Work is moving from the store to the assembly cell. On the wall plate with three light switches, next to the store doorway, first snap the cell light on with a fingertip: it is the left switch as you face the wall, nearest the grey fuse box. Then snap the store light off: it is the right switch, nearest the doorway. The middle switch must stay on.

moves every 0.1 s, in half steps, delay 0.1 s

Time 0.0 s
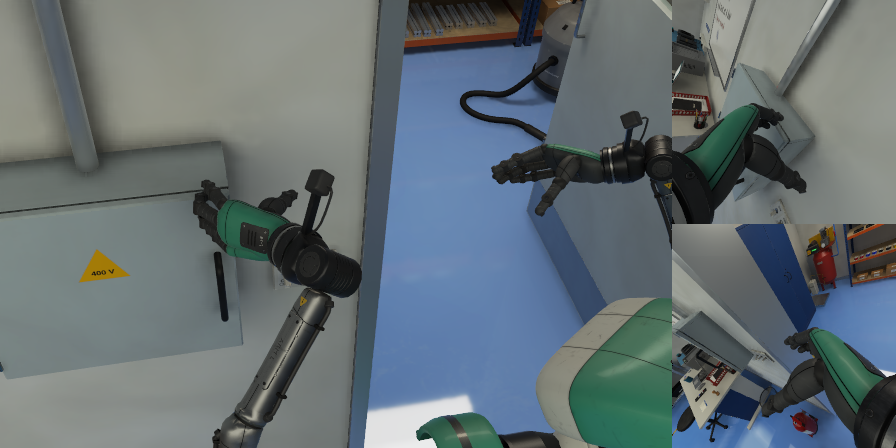C543 R584705489421544458456507589096t515488623i521606624m504606625r487607622l472604602e672754459 L478675449496535594600508501096t515512623i521394624m504394625r487393622l472396602e474723355

hold
Lt507496501i500497499m500499500
R500500500 Lt537474501i501491496m500491499r500496499
Lt557443487i503475486m500478495r499487495l497496497
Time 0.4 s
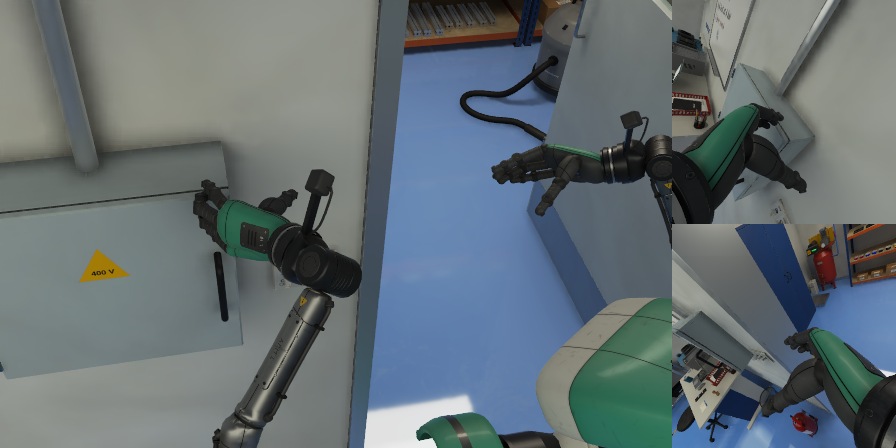C543 R584705489421544458456507590096t515488623i521606624m504606625r487607622l472604602e672754459 L478675449496535594600508501096t521509624i521392624m504393625r487393622l472396602e474723355

Lt548419466i505470479m500462483r497472485l494491493
Lt508415454i504474478m500466480r496470480l490484486
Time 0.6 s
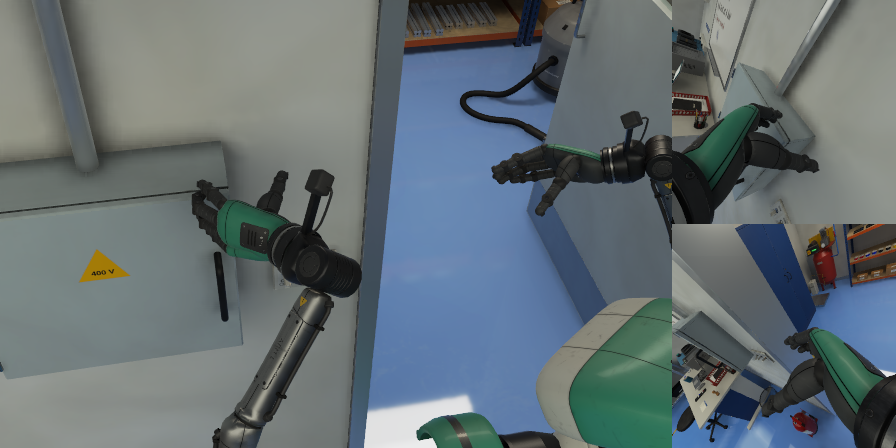C543 R584705489421544458456507590096t515488623i521606624m504606625r487607622l472604602e672754459 L478675449496535594600508501080t567472618i523377616m504376622r487383618l470394601e474724355

Lt484442465i503485485m501480484l491484485
Lt480471483i501495495m501492492r498491492l495493493
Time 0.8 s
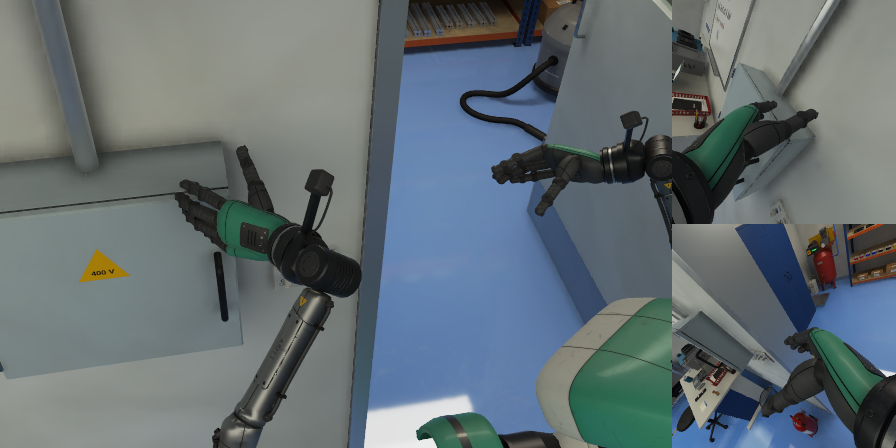C543 R584705489421544458456507589096t515488623i521606624m504606625r487607622l472604602e672754459 L478675449496535594600508501043t575415585i526363604m504352607r484361604l464385594e474724355

Lt489491496i501497497m500499499l498498497
Lt495503506i501506506m500524517r500512510
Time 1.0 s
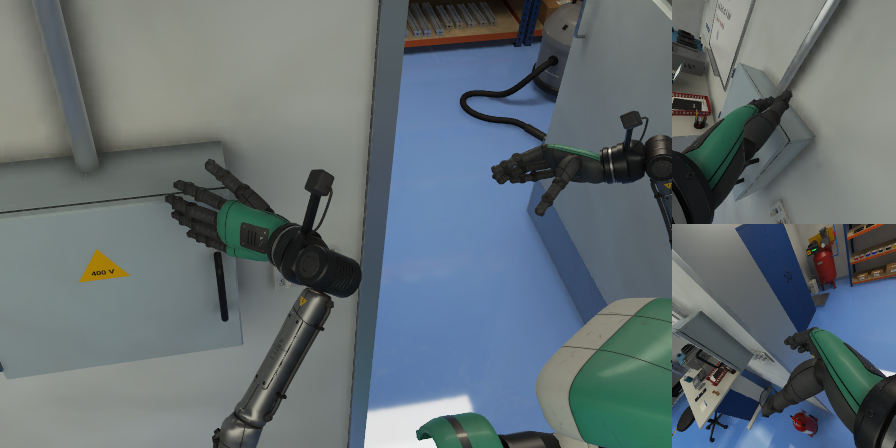C543 R584705489421544458456507589096t515488623i521606624m504606625r487607622l472604602e672754459 L478675449496535594600508501030t560399576i526361602m505348603r483356599l461381589e474724355

Lt491511513i502517513m500582518r503561522l502525514
Lt484517515i502524517m501605477r506598492l512568508
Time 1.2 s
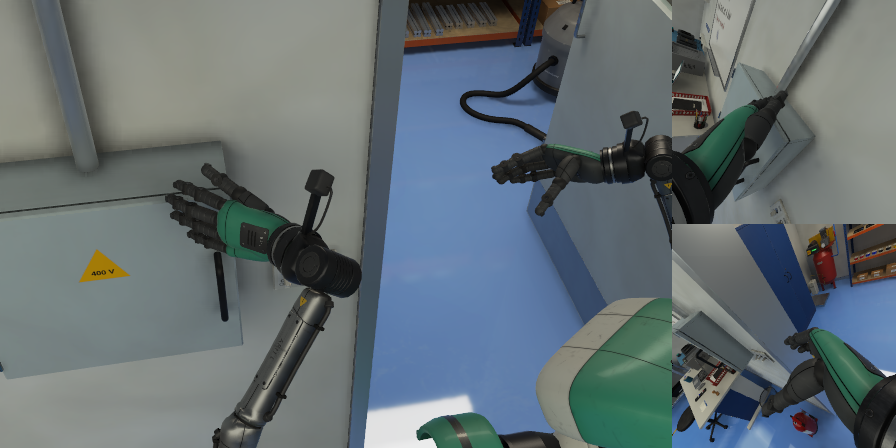C543 R584705489421544458456507589096t515488623i521606624m504606625r487607622l472604602e672754459 L478675449496535594600508501021t557401581i527364605m504366617r483366608l461381590e474724355

Lt477515511i502514509m501575440r506584449l516578473
Li501512506r503539441l511550454
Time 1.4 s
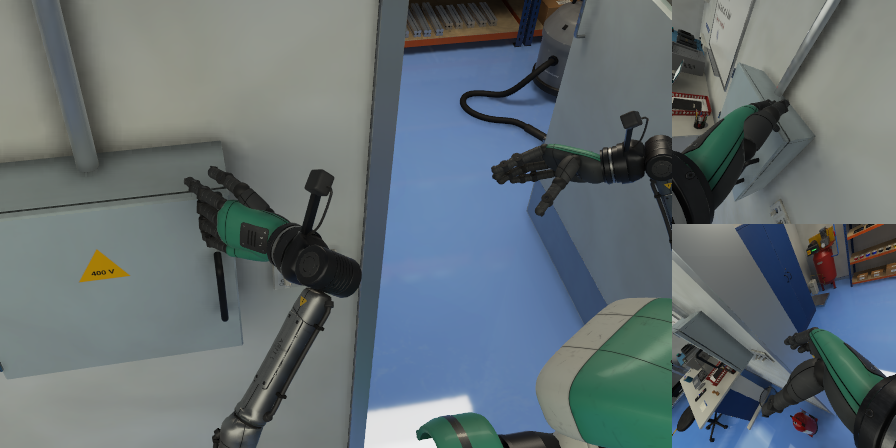C543 R584705489421544458456507589096t515488623i521606624m504606625r487607622l472604602e672754459 L478675449496535594600508501000t545412592i529380617m505450603r489444608l471433603e474724355

Lt493505501i500508503l507513464
Lt498503501
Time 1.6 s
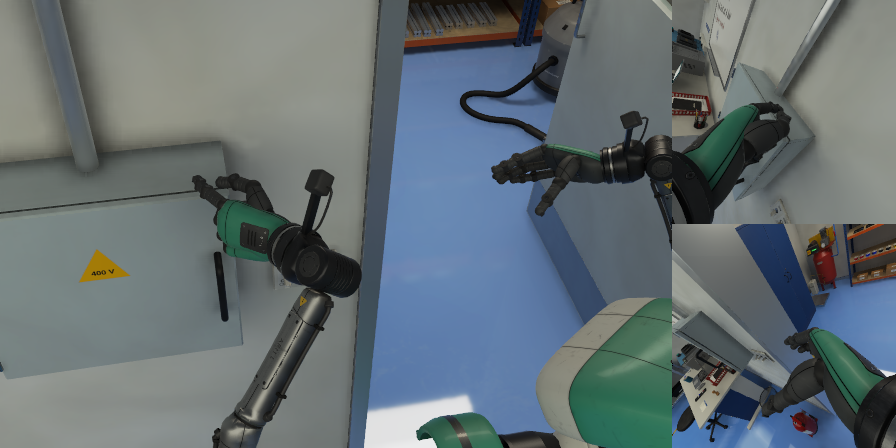C543 R584705489421544458456507589096t515488623i521606624m504606625r487607622l472604602e672754459 L478675449496535594600508501000t533418594i529386620m505460566r490463564l477464564e474724355

Lt500504501r500499497l501499495
L508500509502502506500l500500498
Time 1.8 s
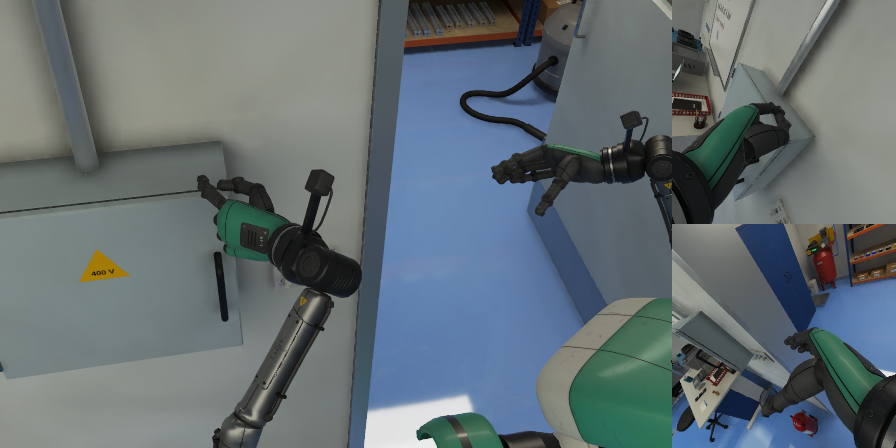C543 R584705489421544458456507589096t515488623i521606624m504606625r487607622l472604602e672754459 L478675449496535594600508501000t533419594i529390621m505460564r490463560l478463558e474724355

L522502524507504515500t500502500r500500499l500500498
L537512547510504527500l500500498
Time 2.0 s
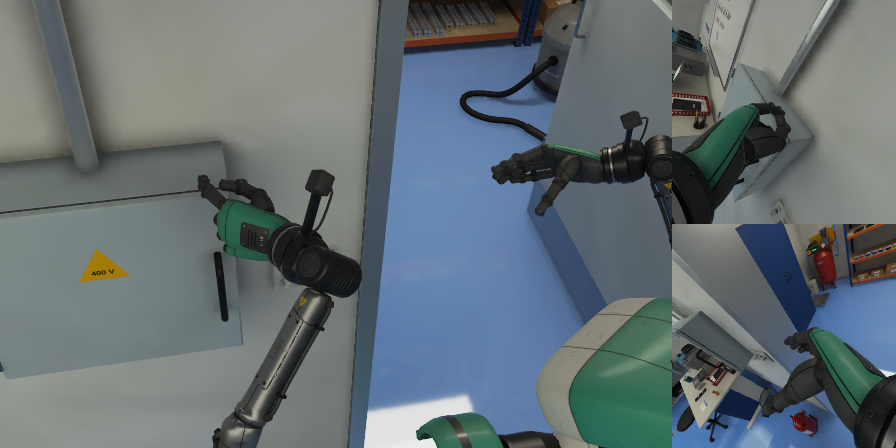C543 R584705489421544458456507589096t515488623i521606624m504606625r487607622l472604602e672754459 L479675451496533594599513500000t533422595i529390621m505460564r490462559l478463556e474724356

L549522569515506538500e491540549
L554540582517506546500l500499499e493566566
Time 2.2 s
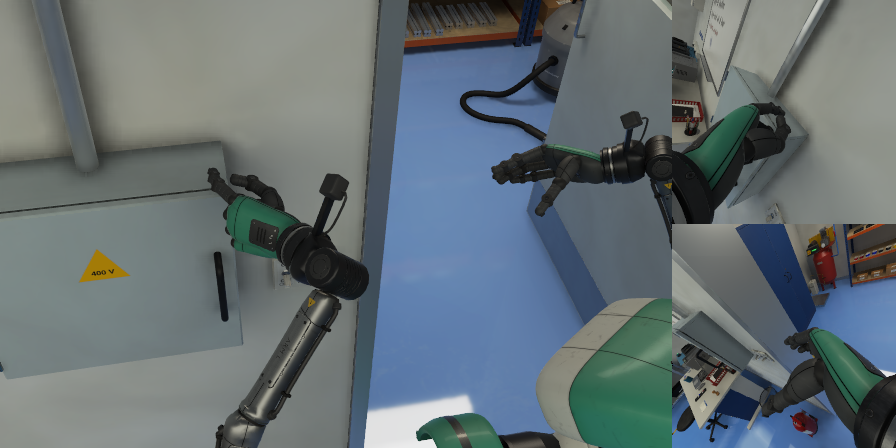C543 R584705489421544458456507589096t515488623i521606624m504606625r487607622l472604602e672754459 L484677457493528596597525500000t533422595i529390621m505460564r490462559l478463555e473727360

L554558584520506546500e496570553
L541580576517502541500e501548516
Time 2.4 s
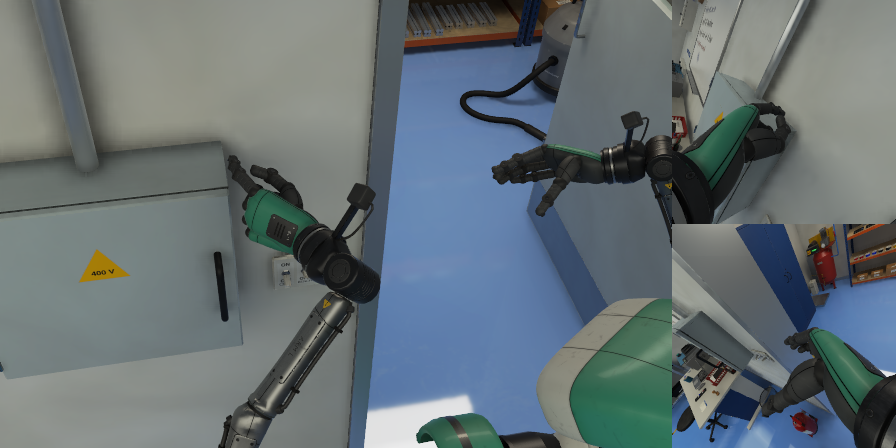C543 R584705489421544458456507590096t515488623i521606624m504606625r487607622l472604602e672754459 L488680463492522597593537500000t533422595i529390621m505460564r490462559l478463555e473734366

L532594561515500535500
L522604543511498529500
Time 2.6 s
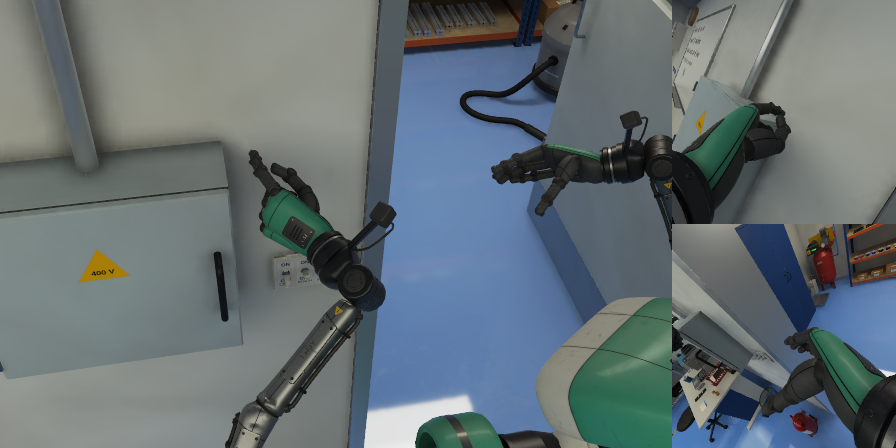C543 R584705490421544458456507589096t515488623i521606624m504606625r487607622l472604602e672754459 L491689471489515598587549502000t533422595i529390621m505460564r490462559l478462555e473738366

L515610531508496523500e505534492
L508612523504496517500e504530488
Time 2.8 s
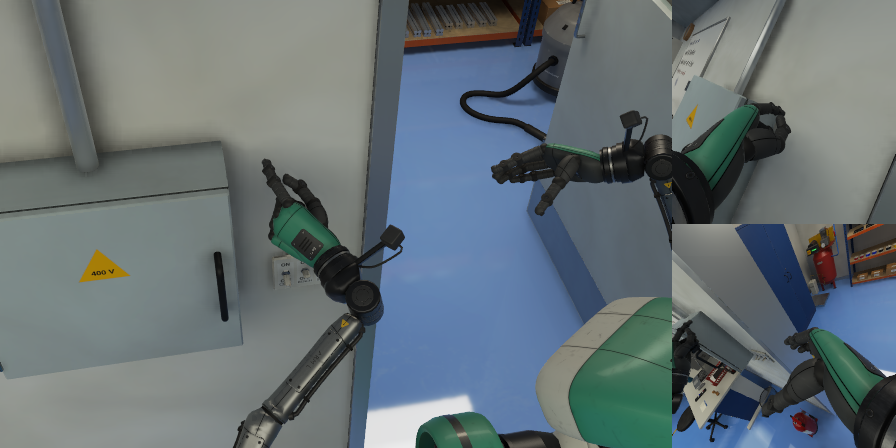C543 R584705489421544458456507589096t515488623i521606624m504606625r487607622l472604602e672754459 L493699475487511599582557505000t533422595i529390621m505460564r490462559l478462555e473742365

L504614517503496512500e505528490
L502614511501496509500e506530491
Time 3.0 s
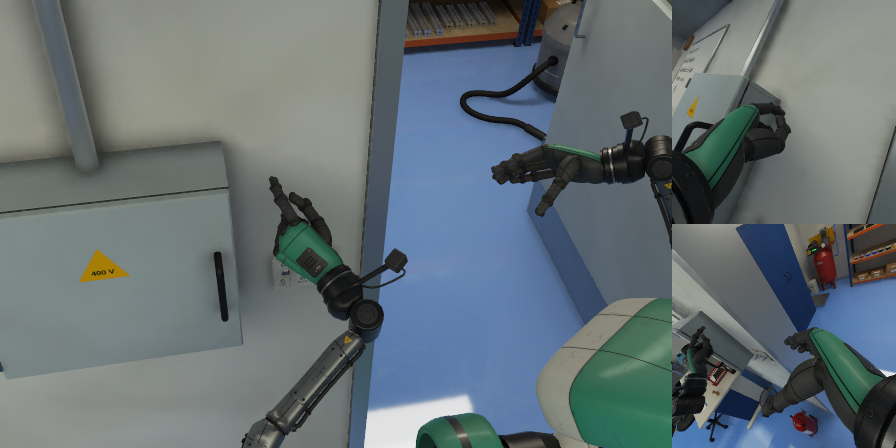C543 R584705489421544458456507589096t515488623i521606624m504606625r487607622l472604602e672754459 L494711477485509598579562507000t533422595i529390621m505460564r490462559l478462555e474745364

L500614504498496508500
L502614499496498505500
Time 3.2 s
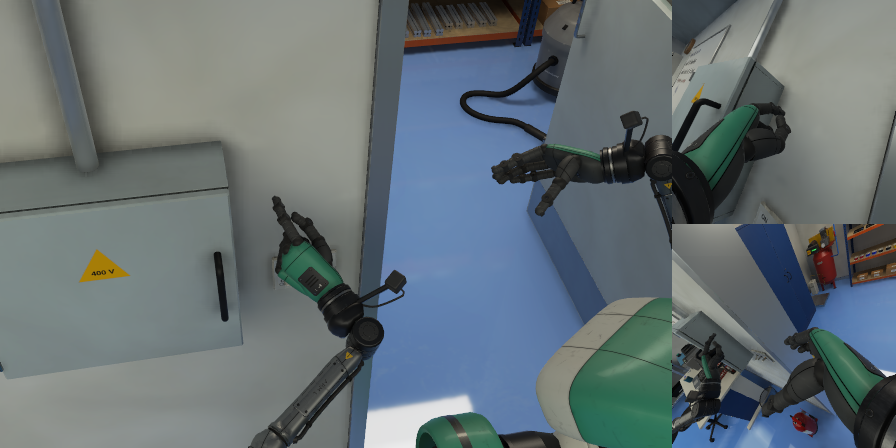C543 R584705490421544458456507589096t515488623i521606624m504606625r487607622l472604602e672754459 L494723478483508598576564508000t533422595i529390621m505460564r490462559l478462555e475748363

L502614496495498503500
L502614496495500503500e511534491
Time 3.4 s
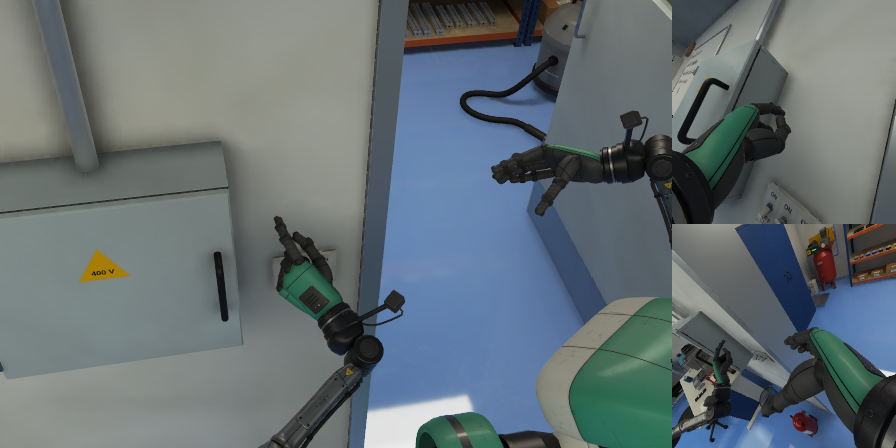C543 R584705490421544458456507589096t515488623i521606624m504606625r487607622l472604602e672754459 L494735478482509598575565508000t533422595i529390621m505460564r490462559l478462555e476752362

L505614497493502504500
L507614496492502503500
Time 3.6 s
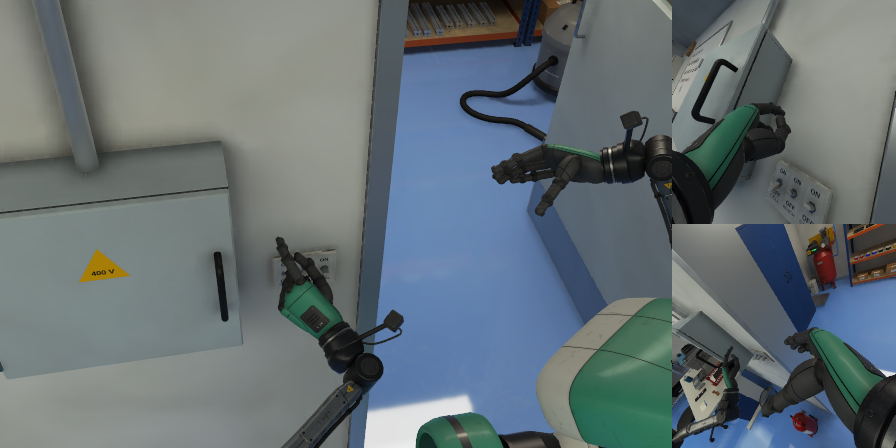C543 R584705489421544458456507589096t515488623i521606624m504606625r487607622l472604602e672754459 L494746478482511598574567507000t533422595i529390621m505460564r490462559l478462555e477755361

L509614492489504502500
L511610491489506502500
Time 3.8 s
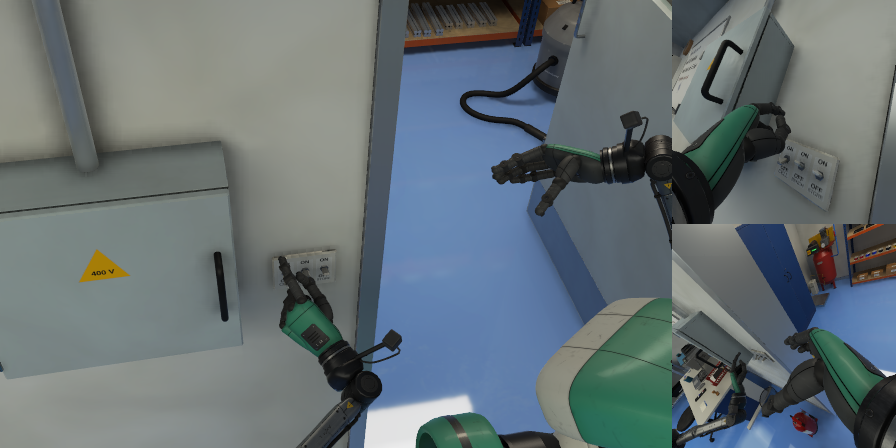C543 R584705490421544458456507589096t515488623i521606624m504606625r487607622l472604602e672754459 L495758477482513598574567504000t533422595i529390621m505460564r490462559l478462555e479760360

L513608491488508503500e513526491
L515592493489508502500e511522495
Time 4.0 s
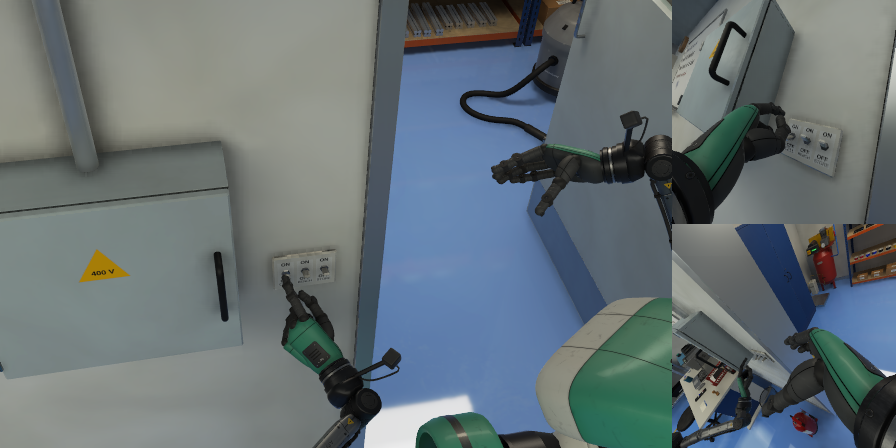C543 R584705489421544458456507589096t515488623i521606624m504606625r487607622l472604602e672754459 L496770476485517597573568500000t533422595i529390621m505460564r490462559l478462555e480763359

L511570495492506503500
L508542497494504502500
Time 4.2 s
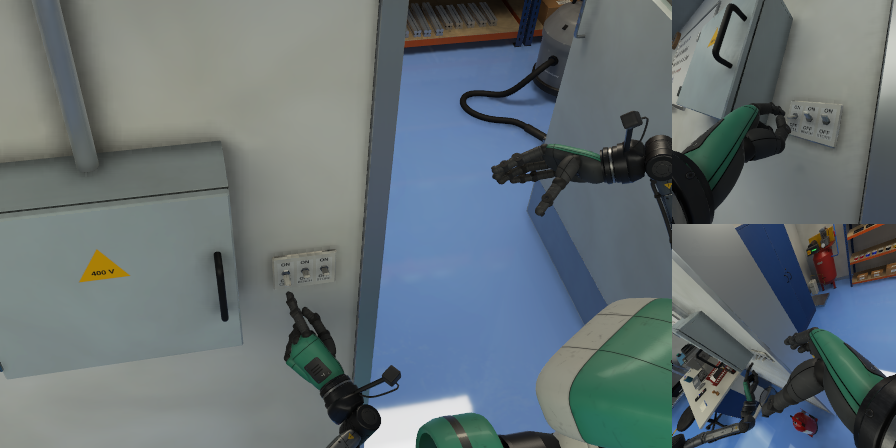C543 R584705489421544458456507589096t515488623i521606624m504606625r487607622l472604602e672754459 L498779476487520597572569496000t533422595i529390621m505460564r490462559l478462555e482765358

hold
hold
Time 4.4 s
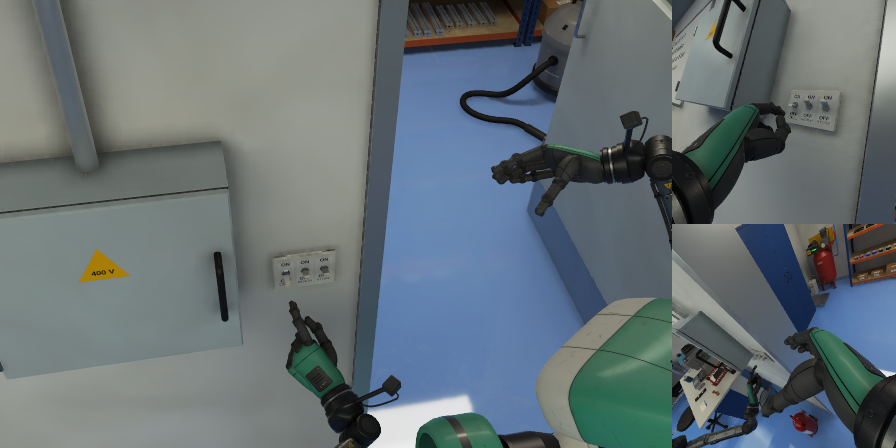C543 R584705490421544458456507589096t515488623i521606624m504606625r487607622l472604602e672754459 L499783475488521597572569494000t533422595i529390621m505460564r490462559l478462555e482766358

hold
L500500500
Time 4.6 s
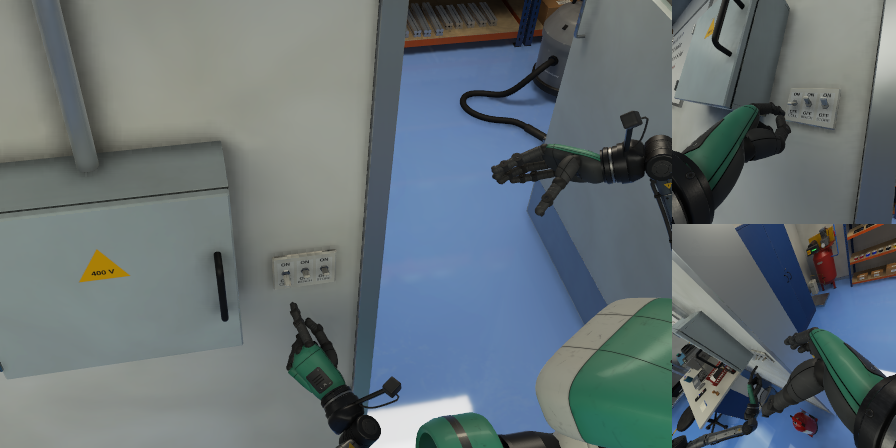C543 R584705489421544458456507589096t515488623i521606624m504606625r487607622l472604602e672754459 L499783475488522597572569493000t533422595i529390621m505460564r490462559l478462555e482765358

hold
L493498512
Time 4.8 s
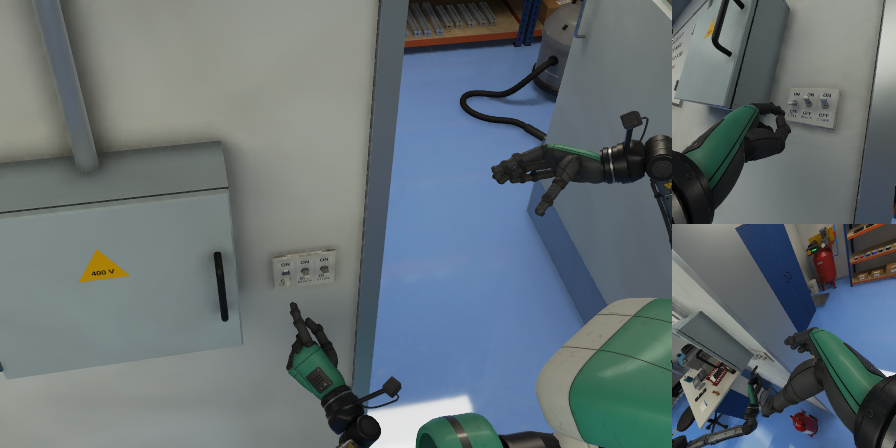C543 R584705489421544458456507589096t515488623i521606624m504606625r487607622l472604602e672754459 L499783475488522597572569493000t533422595i529390621m505460564r490462559l478462555e482766358

L483492530
L480490539
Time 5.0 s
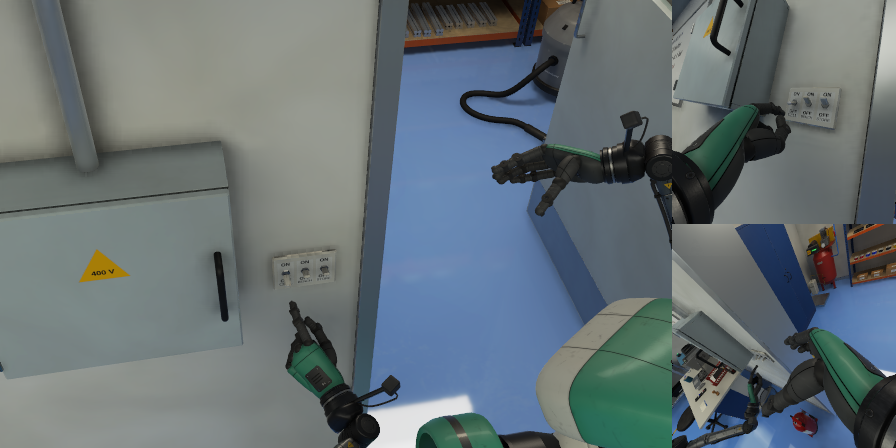C543 R584705489421544458456507589096t515488623i521606624m504606625r487607622l472604602e672754459 L497782478488522597572569493000t533422595i529390621m505460564r490462559l478462555e482766359

L485488540
L492482529
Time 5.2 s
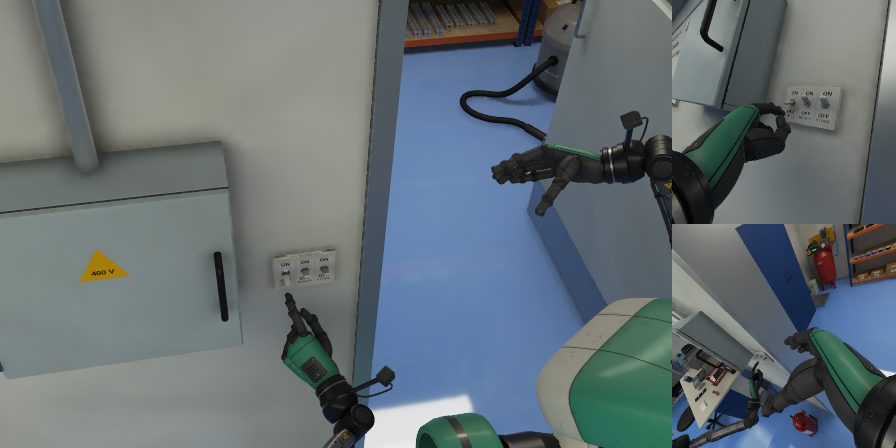C543 R584705489421544458456507589096t515488623i521606624m504606625r487607622l472604602e672754459 L496781482488522597572569493000t533422595i529390621m505460564r490462559l478462555e483768361

L497470514
L499462503
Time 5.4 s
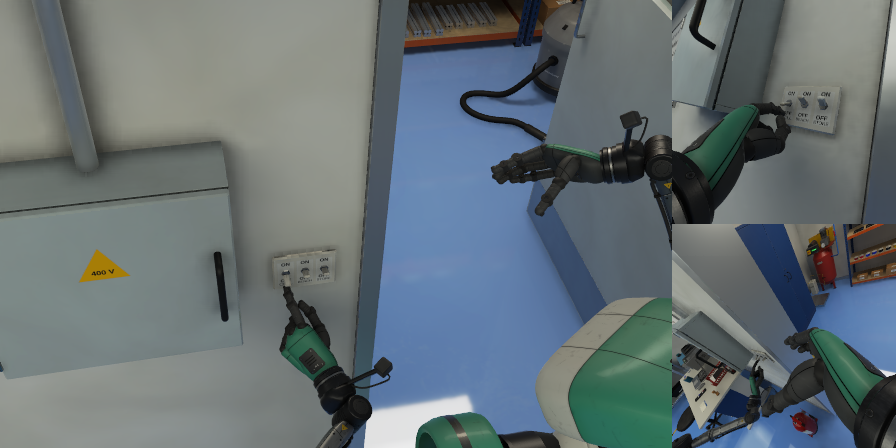C543 R584705490421544458456507589096t515488623i521606624m504606625r487607622l472604602e672754459 L495778484488522597572569493000t533422595i529390621m505460564r490462559l478462555e483768362

L501462497
L506462487i503497499
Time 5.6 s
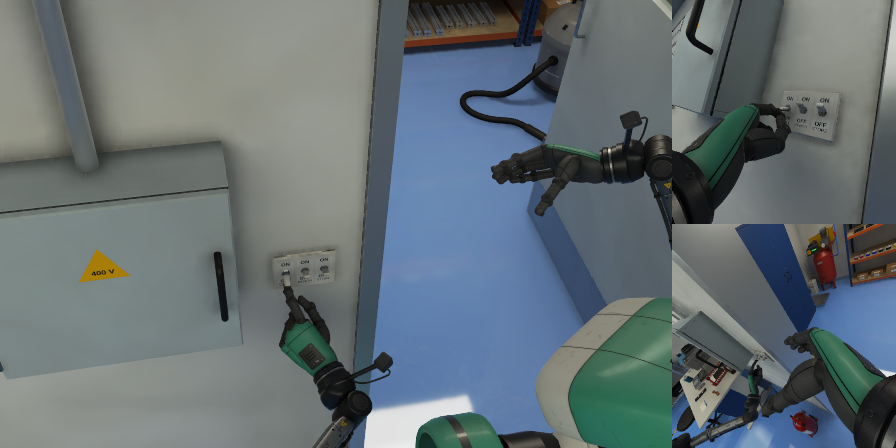C543 R584705489421544458456507589096t515488623i521606624m504606625r487607622l472604602e672754459 L495776484488522597573568493000t533422595i525396623m505460564r490462559l478462555e482767362

L512470474503502501500i504494498e484462489
L528476466504502502500
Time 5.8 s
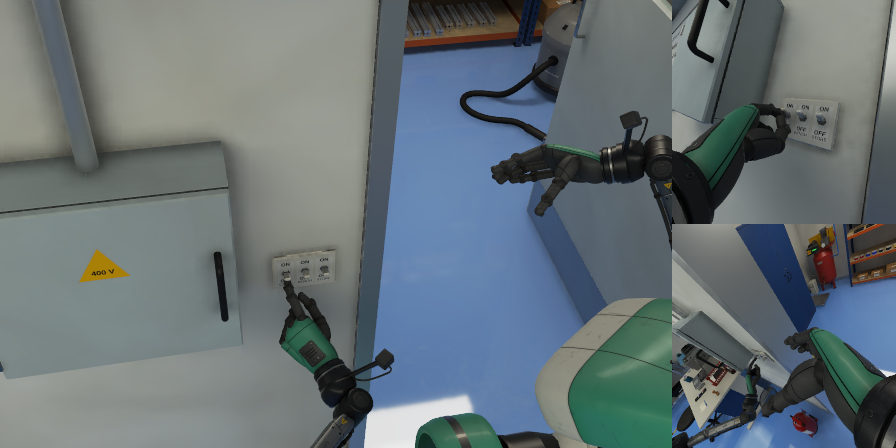C543 R584705490421544458456507589096t515488623i521606624m504606625r487607622l472604602e672754459 L497772480489521597573568493000t533422595i526396623m505460564r490462559l478462555e481763360

L549474469507502503500i504494498
L566474484508502502500i505492497
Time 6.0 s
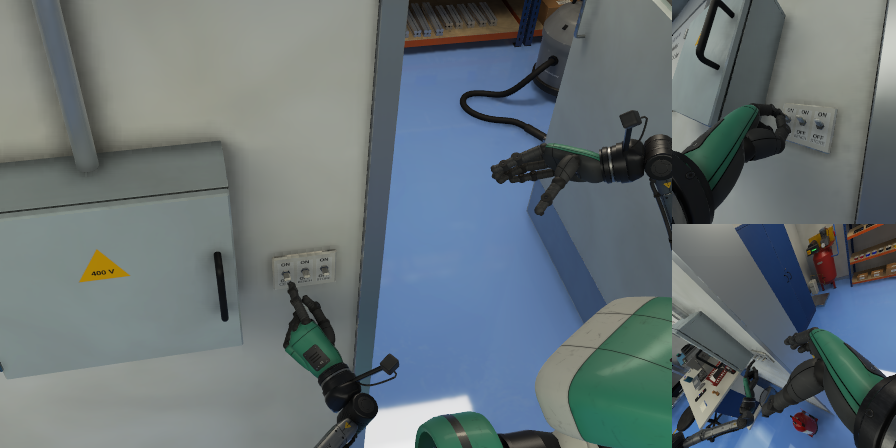C543 R584705490421544458456507589096t515488623i521606624m504606625r487607622l472604602e672754459 L500770478489520597572569494000t533422595i529391622m505460564r490462559l478462555e480762360

L573480503507502500500i500499500
L564484518507502500500
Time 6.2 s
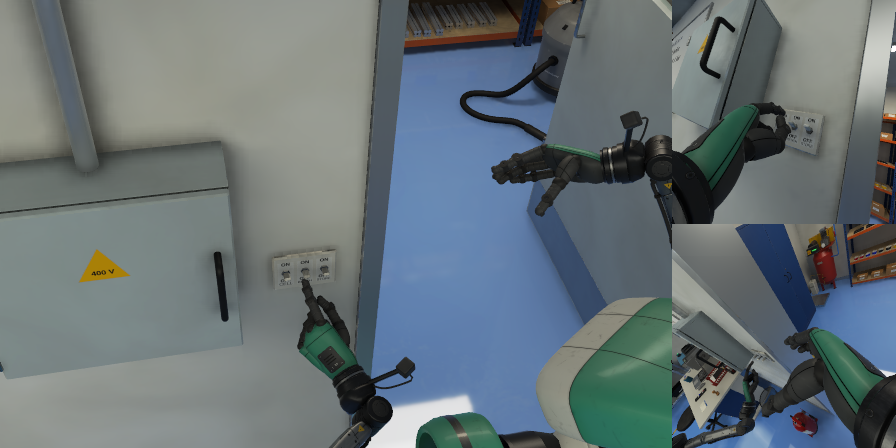C543 R584705489421544458456507589096t515488623i521606624m504606625r487607622l472604602e672754459 L510767478490517598572569496000t533422595i530389621m505460564r490462559l478462555e483768361

L547492525506502501500
L525496520
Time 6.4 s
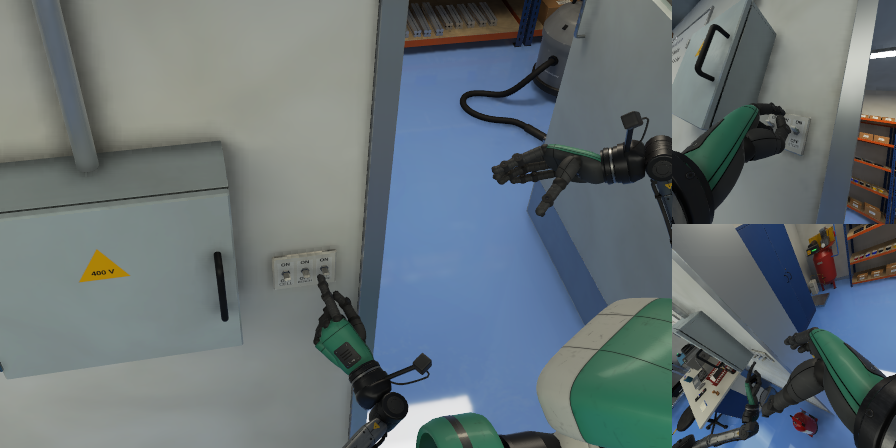C543 R584705489421544458456507589096t515488623i521606624m504606625r487607622l472604602e672754459 L513767480490515598572570497000t533422595i529390621m505460564r490462559l478462555e487774364

hold
L503500501500502500500
